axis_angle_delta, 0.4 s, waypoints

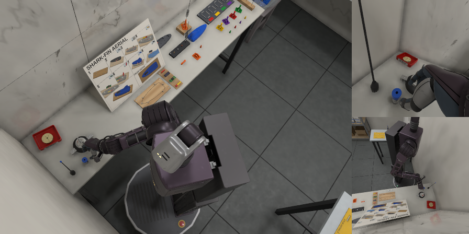R 363 -217 80, 38 24 -89, 54 -84 0, 21, tips 13 16 104, 13 63 105, 5 36 62, -8 34 55, -18 33 50. Base. Camera 206 175 1389, -20 -34 -92, -96 25 12

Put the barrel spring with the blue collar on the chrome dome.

position: 1.5 1.0 -0.4; rotation: -0.64 0.75 0.14 0.7; gripper: 2.4; thumb: 0.0 -0.2 0.0; index: 0.0 0.2 0.0; middle: 0.0 0.0 0.0; ring: 0.0 0.0 0.0; little: 0.0 0.0 0.0
base: 0.0 0.0 0.0
